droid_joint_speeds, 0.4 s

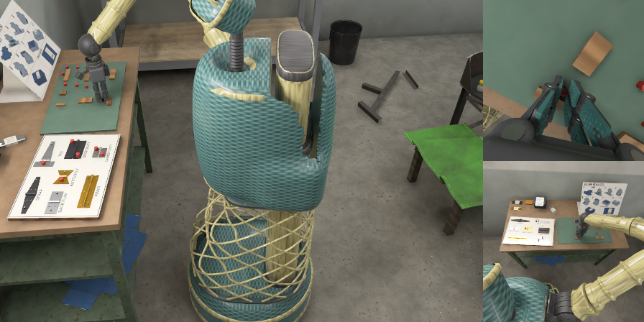R joints 145 43 20 119 -64 -53 19, 629 -320 37, 0 0 -100, 42 -91 0, 14. Torso joints 501. Base. Camera -41 1354 1208, 4 -74 -67, -100 -5 0

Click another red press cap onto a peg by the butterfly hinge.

[-0.02, 0.02, 0.02, 0.00, -0.02, -0.01, 0.01, 0.92, 0.002, 0.000, 0.000, 0.000]
